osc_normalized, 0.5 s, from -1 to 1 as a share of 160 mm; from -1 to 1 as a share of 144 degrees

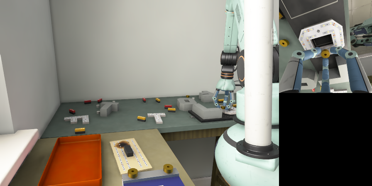R 211 -318 51, 0 0 -100, -20 98 0, 30, tips 0 -23 146, 20 11 147, -20 11 147. Base. Camera -205 687 381, 70 -66 -25, -69 -73 0

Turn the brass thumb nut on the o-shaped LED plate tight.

[0.000, 0.000, -0.007, 0.000, 0.000, -0.142, 0.91, 0.000, 0.028, 0.000, -0.033, -0.015, 0.001, 0.024, -0.019, 0.001, 0.000, 0.000, 0.000]
